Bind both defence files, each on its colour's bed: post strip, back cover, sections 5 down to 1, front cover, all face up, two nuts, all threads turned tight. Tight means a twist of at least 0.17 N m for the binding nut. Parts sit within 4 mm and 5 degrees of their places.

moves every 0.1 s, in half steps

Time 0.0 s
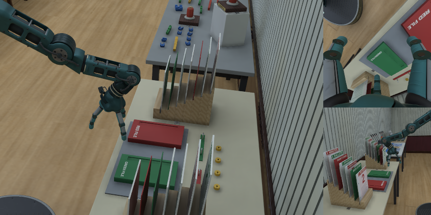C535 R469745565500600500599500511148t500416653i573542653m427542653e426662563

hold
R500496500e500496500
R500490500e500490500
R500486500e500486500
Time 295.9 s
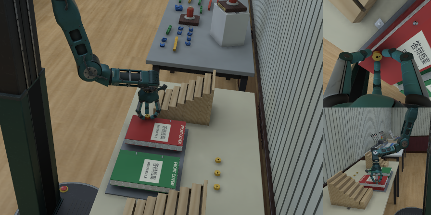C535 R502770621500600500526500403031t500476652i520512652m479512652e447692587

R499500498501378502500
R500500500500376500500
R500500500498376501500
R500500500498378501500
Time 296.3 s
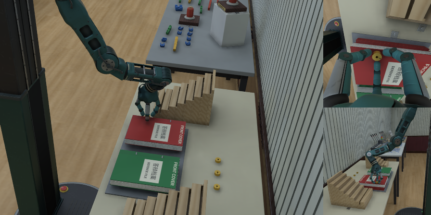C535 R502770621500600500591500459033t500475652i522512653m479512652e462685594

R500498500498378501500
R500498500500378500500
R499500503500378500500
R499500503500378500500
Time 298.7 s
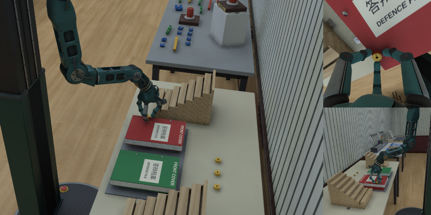C535 R502771621500600500405500469031t500476653i520512653m479512653e430694584

R500500500500558500500i498499500m502499500
R500500500500578500500t500507497i492495496m509495496
R500500500500590500500t500502500i499499500m502499500
R501500502500602500500t500505498i494496497m506496497
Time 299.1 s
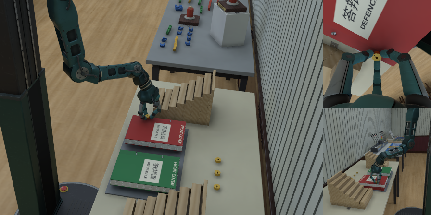C535 R502771621499600500402499520021t500481652i515509651m484509652e434694588

R501500502500614500500t500509496i489493494m512493494
R503500501498622501500t500513494i485491492m516491491
R503500501498622501500t500511495i487493493m514492492
R503498501498622501500i488493494m513492493
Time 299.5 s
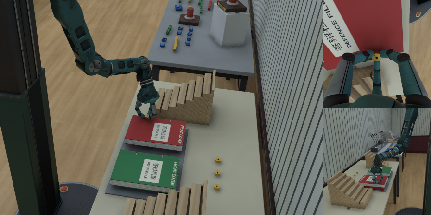C535 R502771621500600500450500587018t500481652i514508651m485509651e445691598

R502498499500622500500m512493494
R502498499501624502500t500510495i489493494m511493494
R502498499501624502500
R500498500501624502500t500509496i490494495m511493494
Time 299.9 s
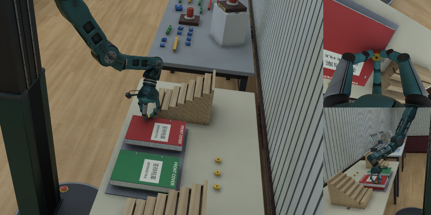C535 R502771621500600500536500593019t500481652i514508651m485509651e460684605

R499498498501622502500m511493494
R499498498501622502500m511493494
R499498498501624502500m511493494
R500498500502624499500
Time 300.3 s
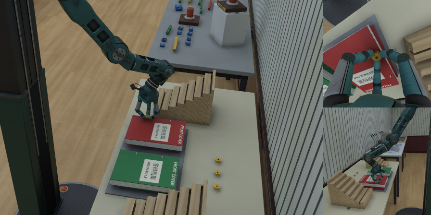C535 R502771621500600499595500532019t500481652i514508651m485509651e468680602

R500500500502624499500
R498500501502624499500
R498498501502624499500
R498498501504624499500m510493495
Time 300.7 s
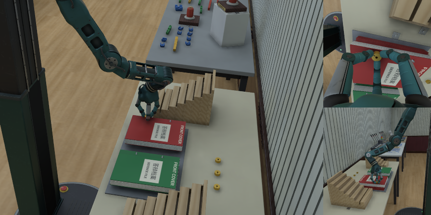C535 R502771621500600498585499447019t500481652i514508651m485509651e461686593

R500500500504624499500
R501498502501624497500
R499498503501624497500i491494495m510493495
R499498503501622497500i491494495m510493494
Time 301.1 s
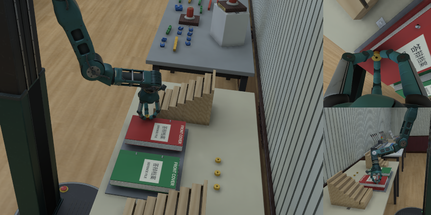C535 R502771621499600498512499401019t500481652i514508651m485509652e445692587

R501498502501618497500i491494495m510493494
R501498502501610497500i491494495m509493495
R501498502500596496500i491494495m509493495
R501498502500584496500i491494495m509493495
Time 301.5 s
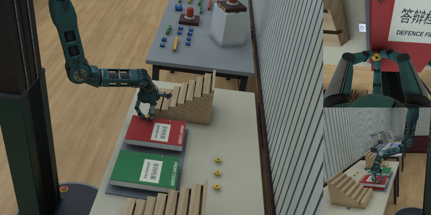C535 R502771621498600499439498421019t500481652i514508651m485509651e433694584

R501498504500570496500i491493495m509493495
R503498503501542497500i491493495m509493495
Ri491493495m509493495
Ri491493495m509492495
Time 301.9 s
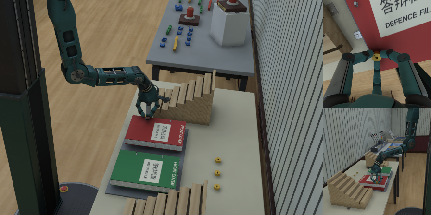C535 R502771621499600500417499445019t500481652i514508651m485509652e431694584

Ri491493495m509492495
Rt500506498i494496497m506495497
R501498502502492499500t500501499i499499499m502499499
R501498502502478499500t500499500i501500500m499500500
R503496501500458500500t500498500i501501500m499501500
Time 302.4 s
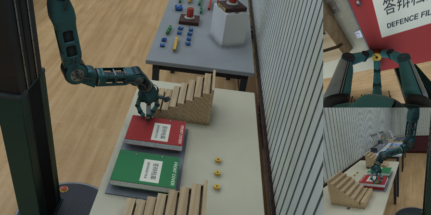C535 R502771621499600500421499439021t500480652i516509652m484509652e431694584

R502496499500436500500t500498500i501501500m498501500
R500498500500416500500t500497500i501501500m498501500
R500500500502404499500i502501500m497502500
R503500501502392499500m498501500
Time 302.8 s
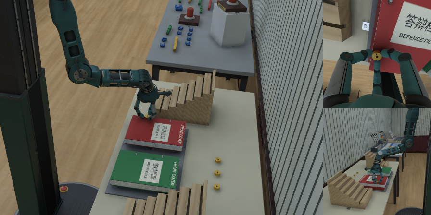C535 R502770621499600500465499406026t500477652i517510652m482511652e436694585

R502500499500384500500t500499500i503502500m498501500
R502500499500378500500t500499500m498501500
R502500499500376500500t500499500i503502500
R502500499500378500500
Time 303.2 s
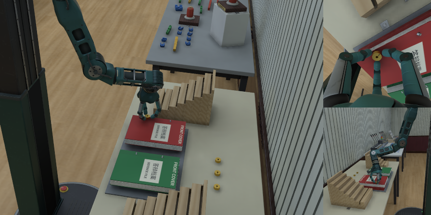C535 R502771621501600500549500413031t500476652i520512652m479512652e451690589

R500500500499378503500t500499500
R500500500499378503500
R501498502500378500500
R498498501500378500500
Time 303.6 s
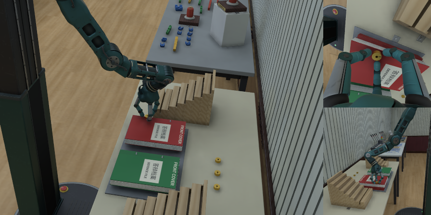C535 R502771621500600500598500482033t500475652i522512652m479512652e465683596

R498500501498376501500
R500500500498378501500
R501500502500378500500
R499500503500378500500
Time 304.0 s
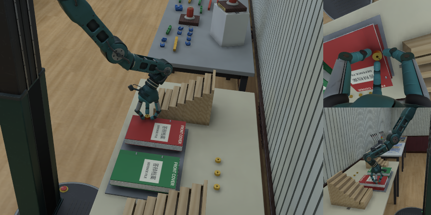C535 R503771621500600500576500565033t500475652i522512652m479512652e466681604

R498500501500378500500
R497500499500378500500
R497500499500378500500
R500500500499378498500
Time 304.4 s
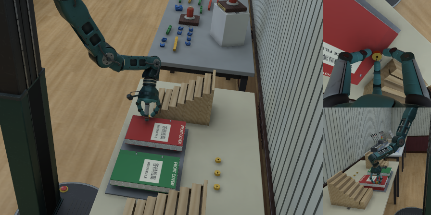C535 R502771621499600501497499600033t500475652i522512652m479512652e454687603

R500500500499378498500
R497500499500378500500
R497500499502378499500
R499500498502382499500
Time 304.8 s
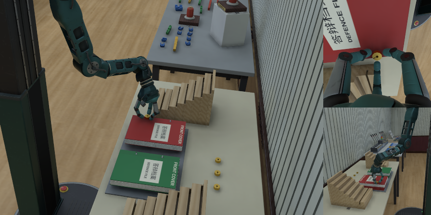C535 R502770622499600500421499561033t500475652i522513652m479512652e440692593

R499500498502388499500
R499502498502398499500
R499502498502410499500
R500502500502418499500
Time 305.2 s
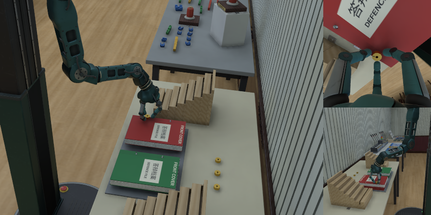C535 R502771621499600500400499491033t500475652i522513652m479512652e432694586

R502502499501438497500
R502500499501468497500
R501500497
hold
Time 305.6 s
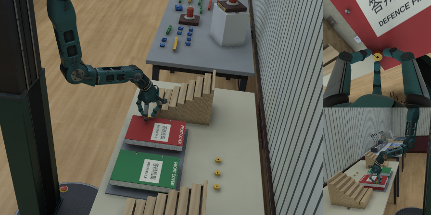C535 R502771621500600500407500463033t500475652i522513652m479512652e430694584

hold
R500500500498508501500t500504501i497498501m503498501
R498500501498520501500
R498500501500538500500t500504500i496498500m504498500
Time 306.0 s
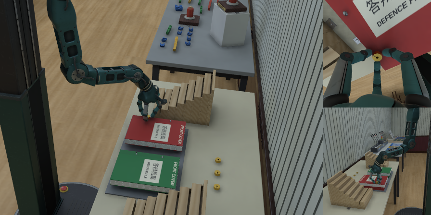C535 R502771621500600500405499469029t500478653i520512653m480511653e431694585

R500500500500558500500i498499499m502499499
R500500500500578500500t500506497i492495496m508495496
R501500502500592500500t500511495i486492493m514492493
R501500502500602500500t500516493i481489489m520489489
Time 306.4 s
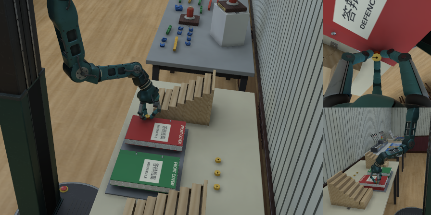C535 R502771621499600500402499521020t500481651i515509651m484509651e434694588

R503500501500612500500t500517492i482489489m520488488
R503500501498620501500i483490490m519489489
R503498501498624501500t500515493i484491491m518490490
R502498499498624501500t500514494i485491492m516490491
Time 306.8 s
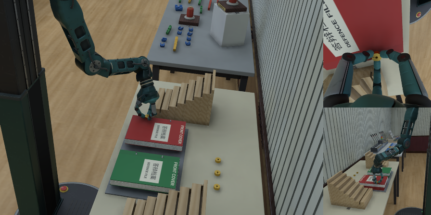C535 R502771621500600500450500587018t500482651i514508650m485508651e445690598

R502500499501624502500t500513494i486492492m515491491
R502500499501622502500i487492493m515491492
R502498499501622502500t500512495i488493494m513492493
R500498500501624502500t500511495i489493494m512492493
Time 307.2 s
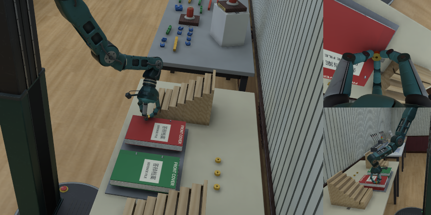C535 R502771621501600500535500594018t500482652i514508651m485509651e459684605

R500500500501624502500i490493494m512492493
R500500500501624502500t500510495i490494495m511492494
R500500500503624501500i491494495m510493494
R499500498502622499500t500509496i492494496m510493495
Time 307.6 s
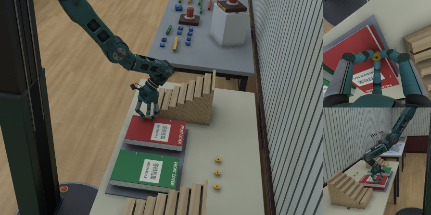C535 R503771621500600500595500531018t500481652i514508651m485509651e468680602

R499500498500622500500m510493495
R499500498500622500500t500510495i491494495m510492494
R500500500502622499500i491494495m510492494
R500500500502622499500t500510496i492494496m510492494
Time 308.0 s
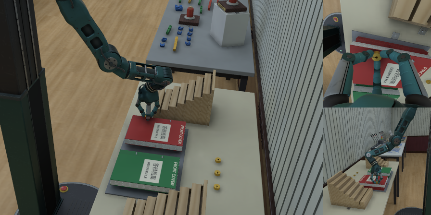C535 R503771621500600499584500446018t500481652i514508651m485509651e460686593

R498498501500624500500i492494496m510492494
R498500501500624500500t500510495i491494495m511492493
R498500501500622500500t500510495i491494495m511492494
R498500501502620499500t500509496i492494496m510492495
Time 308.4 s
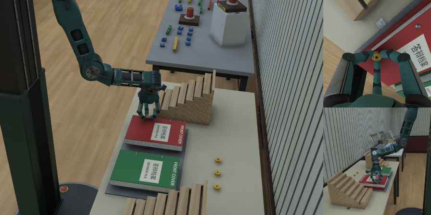C535 R502771621499600499511499401018t500482652i515508651m485509651e445692587

R498500501499614498500i492494496m510492495
R500500500499606498500t500510496i491494495m510492494
R500500500499594498500i492494495m510492494
R500500500499584498500t500509496i492494496m509492494
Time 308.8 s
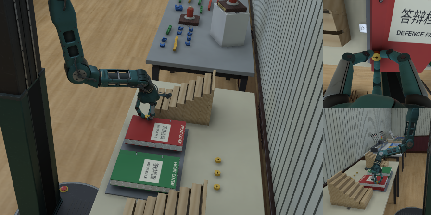C535 R502771621499600500439499421019t500481652i515508651m485509652e433694584

R501500502499570498500t500508496i494495496m508493495
R501498502500540500500t500507497i496496498m506494496
R501498502500514500500t500506497i497497498m505494497
Ri496496498m505494497
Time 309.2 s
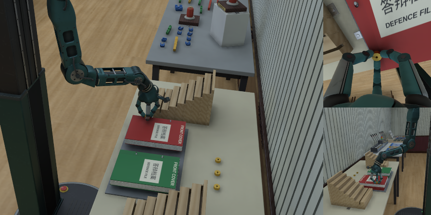C535 R502771621499600500417500445019t500481652i515509651m485509652e431694584

Rt500507497i495496497m506493496
Rt500505498i496497498m504495497
Rt500501500i499499500m501499500
Rt500499500i501500500m499500500
Rt500498500i501501500m499501500
R500500500t500498500i502501500m498501500
Rt500497500i502501500m498501500
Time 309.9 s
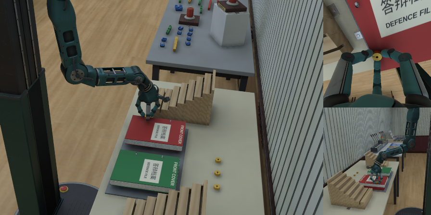C535 R502771621500600500417500445024t500479652i517510652m482510652e431694584

Rt500495500i505503500m495503500
Ri505503500
Rt500496500m496502500
hold
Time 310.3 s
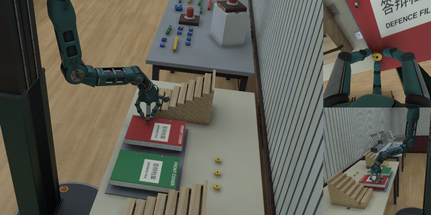C535 R502771621500600500417500445035t500474652i522513652m478513652e431694584

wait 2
R500498500
R500492500m499500500
R500484500
R500480500
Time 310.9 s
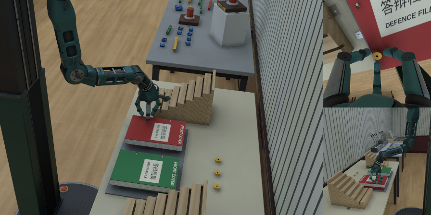C535 R502769621500600500417500445036t500473652i523513652m477513652e430694584

R499482498
R499488498
R500496500
hold
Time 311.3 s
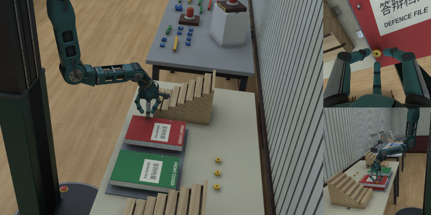C535 R502767621500600500417500445036t500473652i523513652m477513652e430694583

hold
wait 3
R501508502
R501516502
R501518502
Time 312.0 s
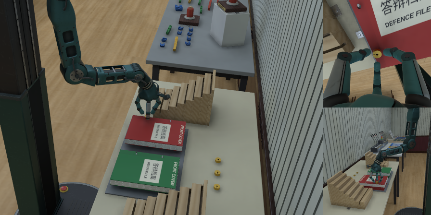C535 R502768621500600500417500445036t500473652i523513652m477513652e430694584

R500516500
R500512500
hold
R500502500
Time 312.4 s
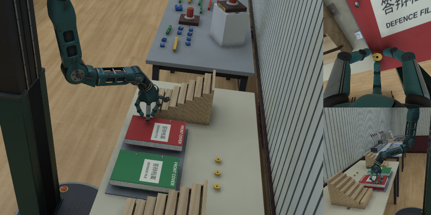C535 R502771621500600500417499445036t500473652i523513652m477513652e431694584

hold
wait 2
R500500500500492500500t500501500i499500500m501499500
R500498500500482500500t500506498i492496497m508495497
R499498498500462500500t500501500i499499500m502499500
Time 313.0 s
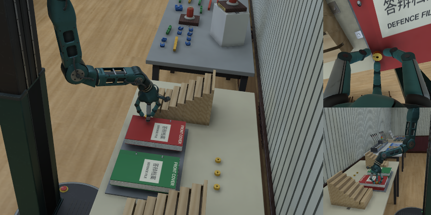C535 R502771621500600500420500440033t500475652i521512651m478512652e431694584

R500498500500442500500t500507498i492495497m509495497
R502498499500420500500t500498501i503502502m497502502
R502498499500406500500
R502500499502394499500m495503502
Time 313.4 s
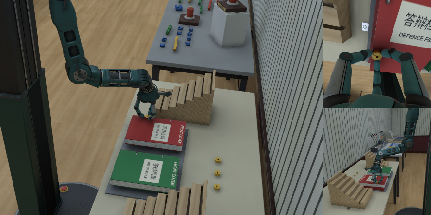C535 R502771621500600499462499408029t500476652i519511652m481511652e436694585

R503500501502384499500
R503500501500378500500
R502500499500378500500
R502500499499378503500
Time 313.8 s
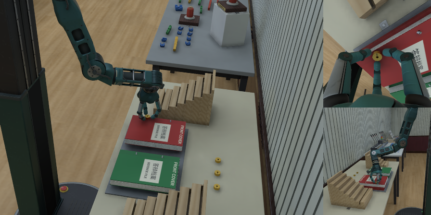C535 R502771621501600500545500410033t500475652i521512652m478512653e450690588

R500500500499378503500
R500498500498378501500
R500498500500378500500
R501500502500378500500
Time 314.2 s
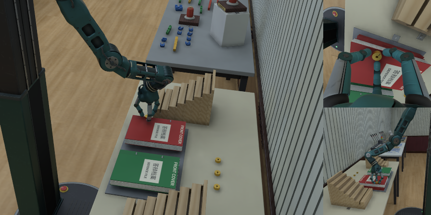C535 R502771621500600500598500478033t500475652i521512652m478513653e464684596

R501500502500378500500
R499500503498378501500
R498498501498378501500
R500498500500378500500
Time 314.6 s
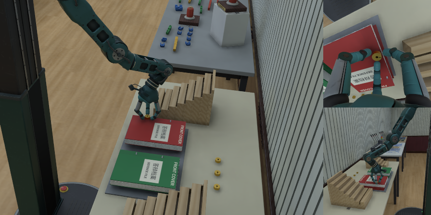C535 R502771621500600500579500561033t500475652i521512652m478513653e466680604

R500500500500376500500
R498500501500378500500
R497500499500378500500
R497500499499378498500
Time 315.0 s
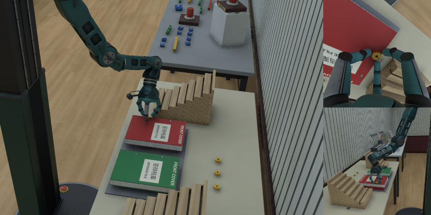C535 R503771622499600501502499600033t500475652i521512652m478513653e455686603

R497500499499378498500
R497500499500378500500
R499502498500378500500
R499502498502382499500
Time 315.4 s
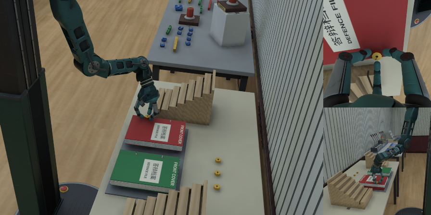C535 R502771621499600500424499564033t500475652i521512652m478513653e441692594

R499500498502386499500
R500500500502394499500
R500502500502408499500
R500502500502418499500
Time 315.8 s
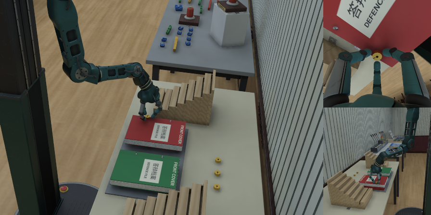C535 R502771621499600500400499494033t500475652i521512652m478513653e432694586

R502502499502432499500
R501502497501462497500
R501500497
R500500500500498500500
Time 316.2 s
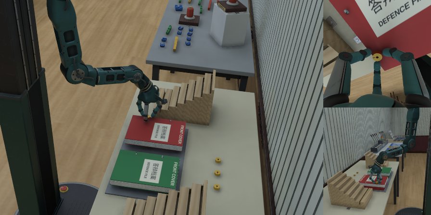C535 R502771621500600500407500464033t500475652i521512652m478513653e430694584

R500500500
hold
R500500500500504500500t500504500i496498500m504498500
R500500500500510500500m505497500
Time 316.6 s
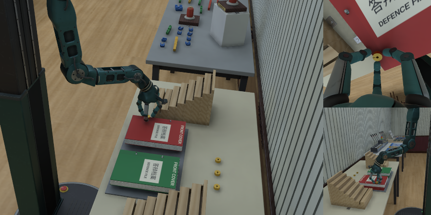C535 R502771621500600500407500464032t500475652i521512652m479512653e431694584

R498500501500524500500t500504500i496498500
R498500501500544500500i499499500m501499500
R500500500500564500500t500505498i493496497m507496497
R502500499498582501500t500511495i485492492m515492492
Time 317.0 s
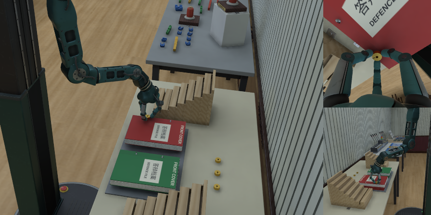C535 R502771621500600500400500493023t500479652i517510652m483510652e432694586

R501500502500594500500t500516493i479488488m521488488
R501500502500606500500i482489489
R503498501500616500500i483490490m518490489
R503498501500622500500t500513494i484491491m517490490
